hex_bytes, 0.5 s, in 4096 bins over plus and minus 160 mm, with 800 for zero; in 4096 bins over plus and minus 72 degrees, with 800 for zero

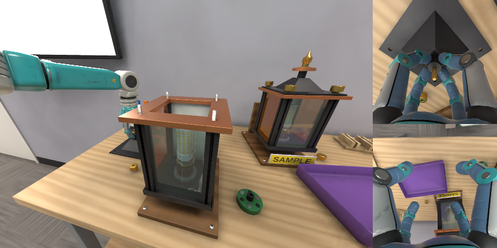R 357 -23 44, 1 100 1, -50 0 86, 78, tips 0 -46 123, 45 0 123, 0 46 123, -46 0 123. L -216 254 460, -1 100 0, 27 1 96, 18, tips 0 17 123, 16 0 123, 0 -15 124, -15 0 124. Base. Head 10 24. Camera 1073, 0 41 91, 100 0 0

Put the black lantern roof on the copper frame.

8008008008008008006178008008008008008008008008008008008008047FE727800800800FFF8006676BC61380060E800A0F5FF9E8800612800800800800800
